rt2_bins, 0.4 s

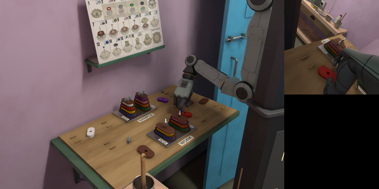R 306 201 45, 0 0 -100, -65 76 0, 28, tips 22 24 129, 22 89 130, 8 53 90, -13 48 80. Base. Camera -803 756 777, 85 -25 -46, -29 -96 -2

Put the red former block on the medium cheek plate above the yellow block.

0 128 129 107 128 128 128 197 128 130 128 129 127 128 128 128 128 128 128 128 128 128 128
